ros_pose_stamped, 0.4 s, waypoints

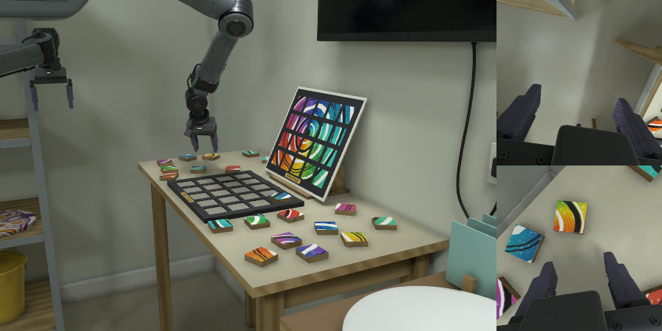R 384 -569 864, 37 -27 -89, -59 -81 0, 62. L 456 -78 1039, 0 0 -100, 0 -100 0, 94. Base. Camera -1185 -17 1246, 88 -40 -26, -42 -91 -1
right_pose: {position: {x: 0.3837, y: -0.5694, z: 0.8643}, orientation: {x: 0.925, y: -0.301, z: 0.222, w: 0.072}}
right_gripper: {position: 0.0619}
left_pose: {position: {x: 0.4564, y: -0.0781, z: 1.0392}, orientation: {x: -1.000, y: 0.000, z: 0.000, w: 0.000}}
left_gripper: {position: 0.0940}
base: {forward: 0.0000, left: 0.0000, turn_left: 0.000}

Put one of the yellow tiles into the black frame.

right_pose: {position: {x: 0.4419, y: -0.5973, z: 0.8555}, orientation: {x: 0.877, y: -0.433, z: 0.186, w: 0.093}}
left_pose: {position: {x: 0.4567, y: -0.0780, z: 1.0393}, orientation: {x: -1.000, y: 0.000, z: 0.000, w: 0.000}}
base: {forward: 0.0001, left: -0.0002, turn_left: 0.000}
